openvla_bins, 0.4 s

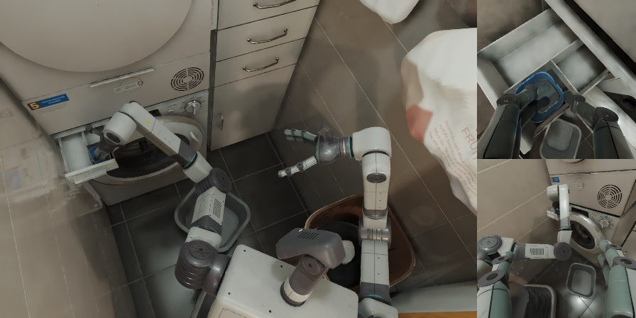R 139 -17 998, -90 8 42, 22 -75 62, 126, tips 0 -75 146, 12 74 147, -12 74 147. L -489 -42 1261, -53 21 82, 30 -86 42, 18, tips 0 18 145, 12 -17 147, -12 -17 147. Camera 1998, 10 -41 -91

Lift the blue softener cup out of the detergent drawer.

128 128 128 128 128 128 255 128 128 128 128 128 128 128 128 128 129 128 132 128 128 128 11 128 122 128 128 133 128 128 133 128
